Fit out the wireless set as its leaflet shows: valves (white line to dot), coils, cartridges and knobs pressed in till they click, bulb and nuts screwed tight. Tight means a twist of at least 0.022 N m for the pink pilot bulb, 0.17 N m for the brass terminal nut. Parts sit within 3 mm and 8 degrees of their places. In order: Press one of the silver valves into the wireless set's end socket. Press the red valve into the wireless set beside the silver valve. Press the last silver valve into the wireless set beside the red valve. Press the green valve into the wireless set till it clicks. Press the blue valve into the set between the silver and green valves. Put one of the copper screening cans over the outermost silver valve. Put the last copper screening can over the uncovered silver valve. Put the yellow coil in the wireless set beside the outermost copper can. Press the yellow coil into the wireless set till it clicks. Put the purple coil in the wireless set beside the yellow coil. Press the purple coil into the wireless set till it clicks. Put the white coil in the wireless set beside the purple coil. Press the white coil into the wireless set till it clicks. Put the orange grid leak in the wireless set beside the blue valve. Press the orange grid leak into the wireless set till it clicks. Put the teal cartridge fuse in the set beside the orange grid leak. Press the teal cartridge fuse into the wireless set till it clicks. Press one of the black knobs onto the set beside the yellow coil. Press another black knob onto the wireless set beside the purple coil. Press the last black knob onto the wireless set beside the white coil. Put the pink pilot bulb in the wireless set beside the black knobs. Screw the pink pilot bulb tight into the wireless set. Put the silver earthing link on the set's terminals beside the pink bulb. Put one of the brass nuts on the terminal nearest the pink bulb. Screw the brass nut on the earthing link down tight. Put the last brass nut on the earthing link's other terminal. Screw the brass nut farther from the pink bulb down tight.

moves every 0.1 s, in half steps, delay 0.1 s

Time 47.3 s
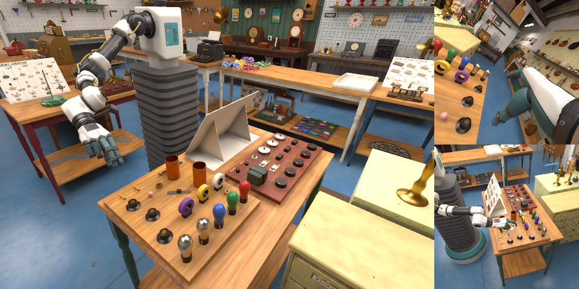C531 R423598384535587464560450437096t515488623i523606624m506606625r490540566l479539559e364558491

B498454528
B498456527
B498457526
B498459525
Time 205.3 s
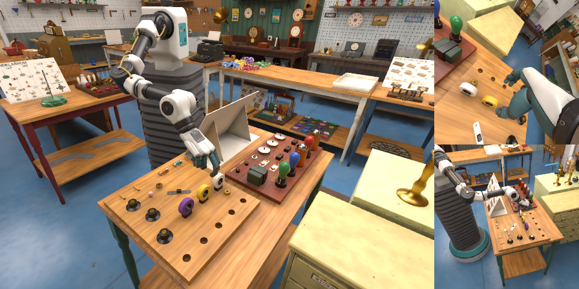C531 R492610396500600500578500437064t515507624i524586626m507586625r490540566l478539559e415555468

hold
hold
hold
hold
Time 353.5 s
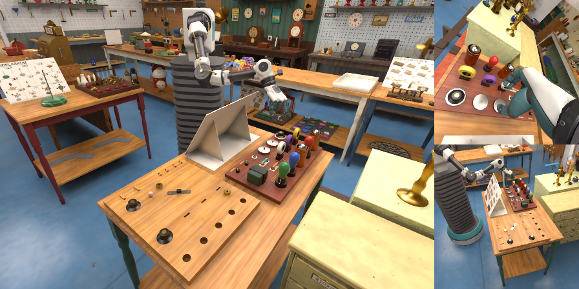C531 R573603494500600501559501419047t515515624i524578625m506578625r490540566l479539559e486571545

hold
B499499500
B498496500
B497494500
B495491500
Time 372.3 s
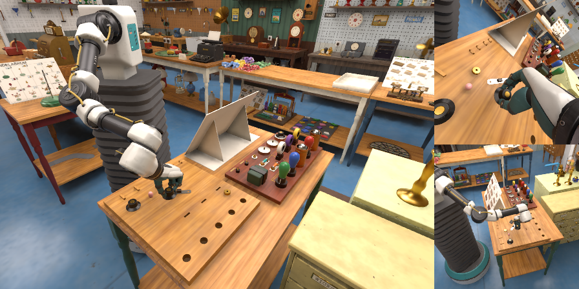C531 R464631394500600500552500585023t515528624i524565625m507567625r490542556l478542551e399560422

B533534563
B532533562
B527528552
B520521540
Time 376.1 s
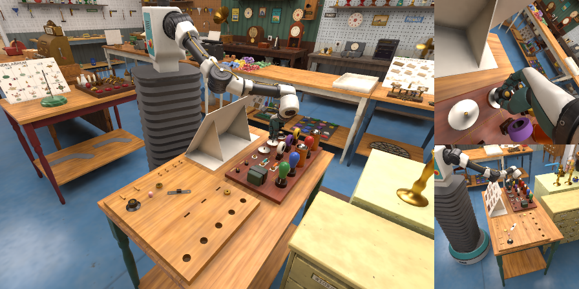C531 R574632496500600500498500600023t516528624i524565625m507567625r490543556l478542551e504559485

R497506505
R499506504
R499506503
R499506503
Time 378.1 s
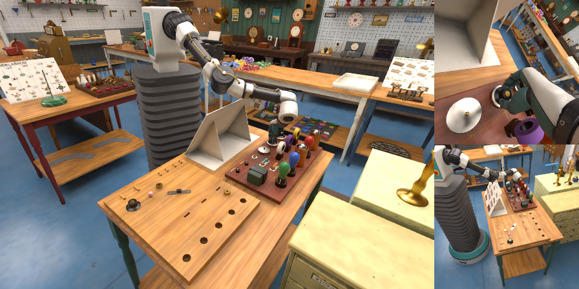C531 R575639496501600501498499600022t515529624i524565625m506567624r490543556l478542551e507562491

R496516501
R496520501
R496522501
R496526501
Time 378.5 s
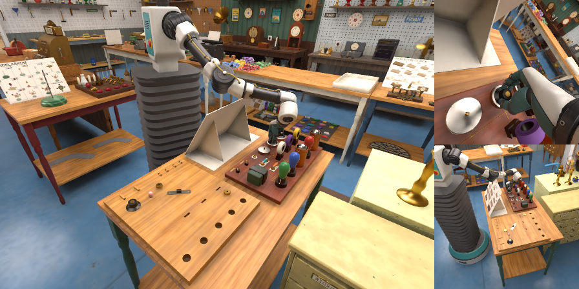C531 R575639496501600501498499600022t516528624i524564625m506567624r490543556l478542551e508562493

R496528501
R503500501498500501500
R500498500
hold
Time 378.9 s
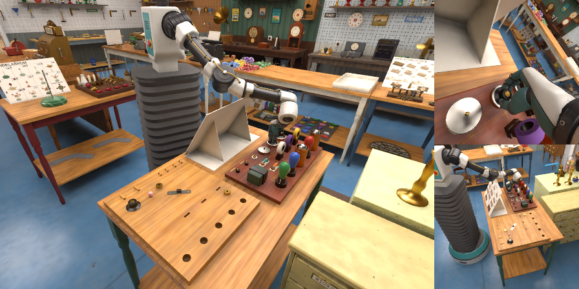C531 R575639496501600502498498600022t516528624i524564625m506567625r490543556l478542551e509562494

R499502503
hold
Rm500491497
R499502503496502501500t501515496i499493498m500493498
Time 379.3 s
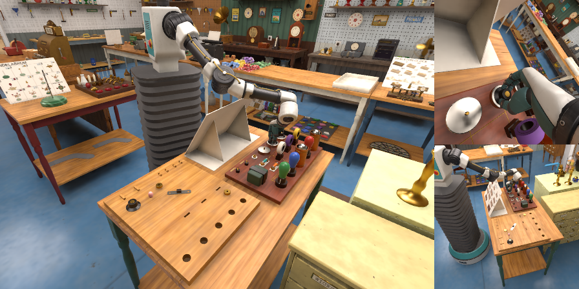C531 R575639496501600501498499600022t516528624i524564625m506567625r490543556l478542551e508562492

Rt500505499i499498499m500498499
R496500501t500499500i500501500m500501500
R496498501t500497500i500503500m500503500
Rt500495500i500505500m500505501
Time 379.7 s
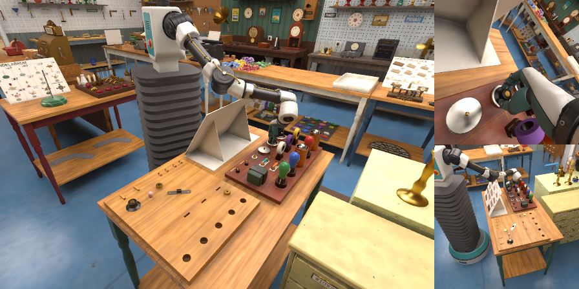C531 R575639496500600500499500600025t516527624i524566625m506568624r490543556l478542551e507562492

Rt500489500i500513500m500512501r500498504l500499504
R497488503i500510500m500509500r500499504l500499503
R497462503t499494500m500504500r500498507l501498506
R493438504500498500500l500499503
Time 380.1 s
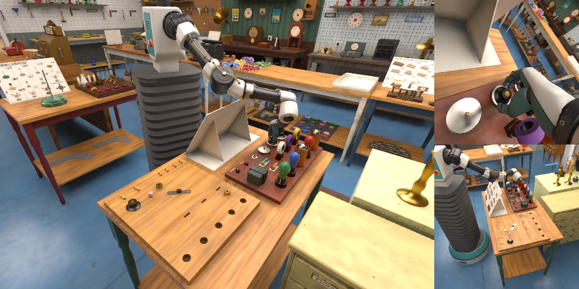C531 R575638496500600500499500600046t516517624i524577625m506579625r490541560l478540554e507562491

R476440516498488501500r500499505l500500503
R461456528497480503500r500500502l500500502
R466476526499484503500r500500502l501499502
Rl501500501
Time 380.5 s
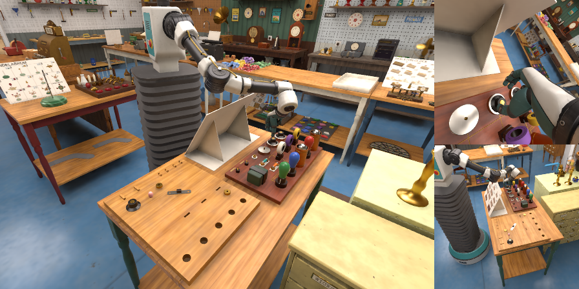C531 R570628499499600498490502599047t515516624i524578625m506578625r490540565l478539558e501557482

R497496503500498500500l501500501
hold
hold
B497499497
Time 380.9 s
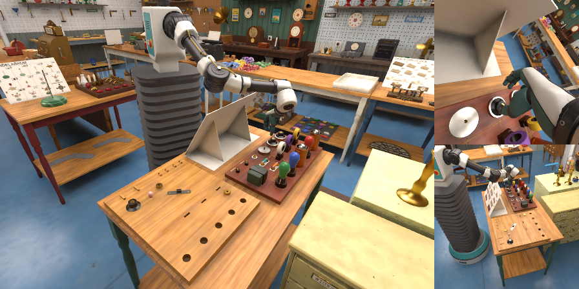C531 R570628500499600498488502599047t515516624i524578625m506578625r490540566l479539559e500557481

B490497488
B480495477
B469493466
B461490456
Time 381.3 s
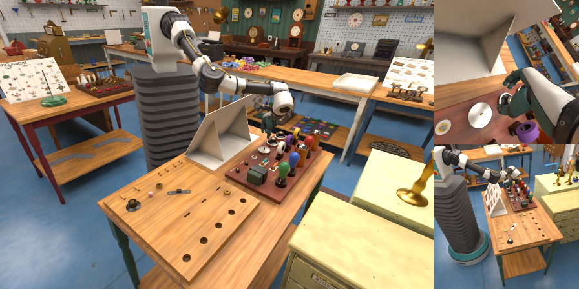C531 R562628490499600498493502600047t515516624i524578625m506578625r490540566l479539559e493557475

B455489450
B453489448
B454489449
B457490451
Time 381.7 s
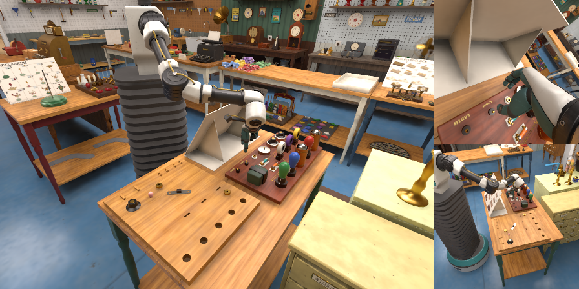C531 R530628458499600499508501600047t515516624i524578625m506578625r490540566l479539559e463556456

B463492458
B472493468
B482495479
B492498490
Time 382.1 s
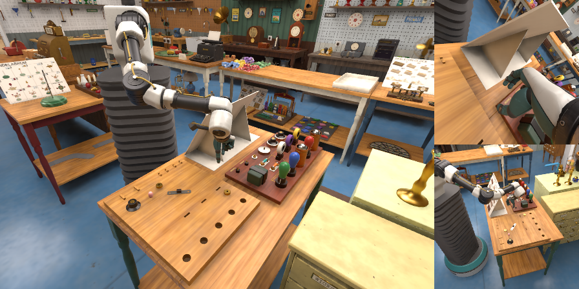C531 R503628439499600499519501598047t515516624i524578625m506578625r490540566l479539559e434557443

B496498494
B492494489
B485489481
B478485473
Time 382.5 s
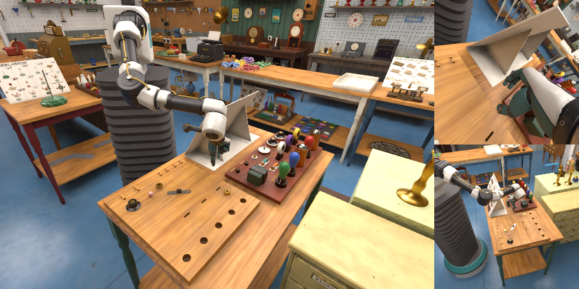C531 R499628434498600498523502597047t515516624i524578625m506578625r490540566l479539559e427557440

B473482466
B469480461
B467479459
B466479457
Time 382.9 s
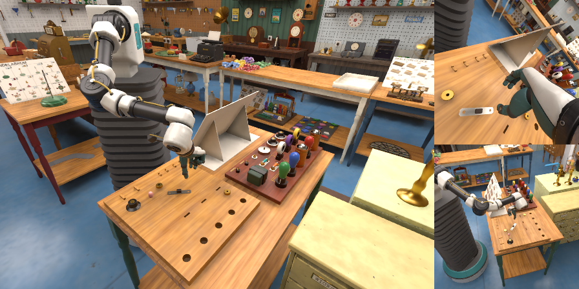C531 R473628413499600499533501594047t515516624i524578625m506578625r490540566l479539559e406556429

B467479458
B469480460
B472482464
B476485470
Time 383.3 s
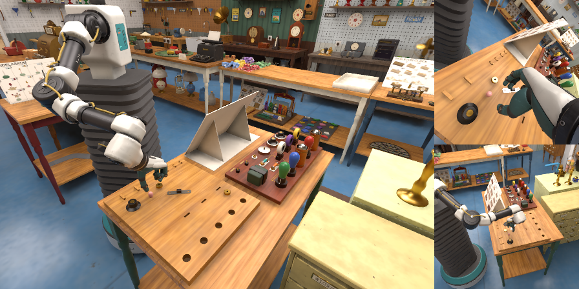C531 R442628395499600499544501590047t515516624i524578625m506578625r490540566l479539559e377557418

B483488478
B488492485
B495497493
hold
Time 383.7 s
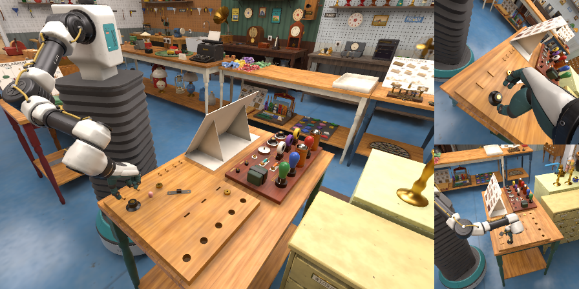C531 R426628388499600499550501587047t515516624i524578625m506578625r490540566l479539559e360557414

hold
hold
hold
hold
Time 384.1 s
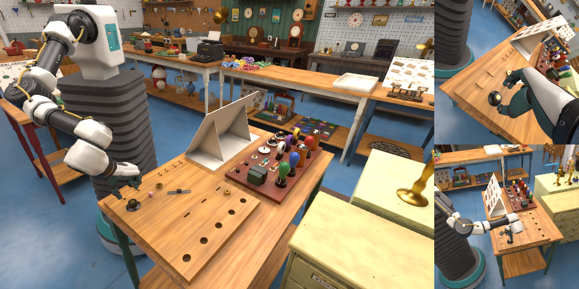C531 R427628388498600499550502587047t515516624i524578625m506578625r490540566l479539559e359557414

hold
hold
hold
R506502506499498498500
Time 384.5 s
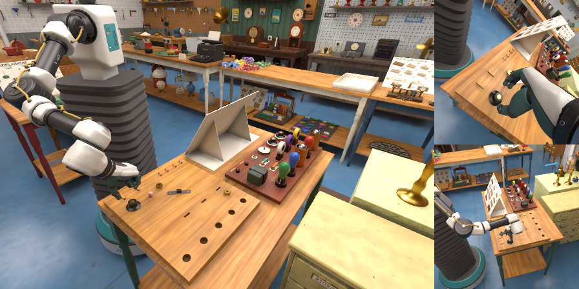C531 R426628388499600499550501587047t515516624i524578625m506578625r490540566l479539559e359557414

R511508507501496497500
R509508508
hold
hold
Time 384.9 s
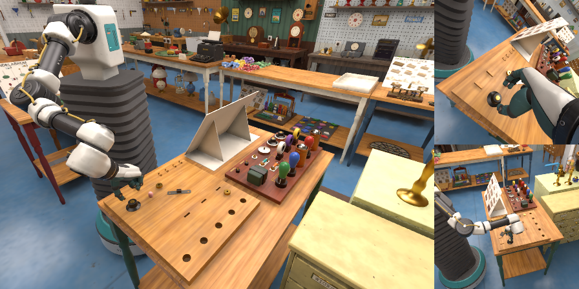C531 R428630388500600500548500588047t515516624i524578625m506578625r490540566l479539559e361559415

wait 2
R501516502
R501536504
R502546506
R501542504
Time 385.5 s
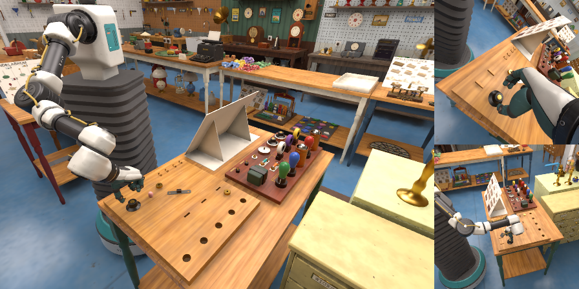C531 R428634389500600500548500588047t515516624i524578625m506578625r490540566l479539559e364561417

R501534502499500498500
R499526503
R499512504
hold
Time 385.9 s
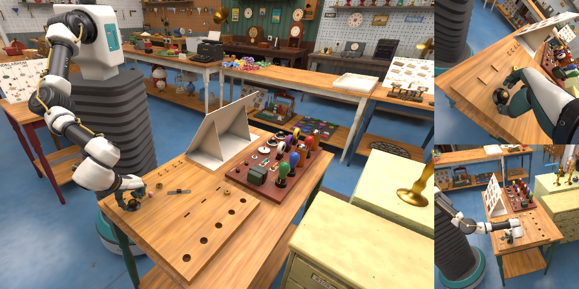C531 R428642389500600500548500588047t515516624i524578625m506578625r490540566l479539559e369565420

R499496503
hold
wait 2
Rt500505500i499495500m500495500
hold
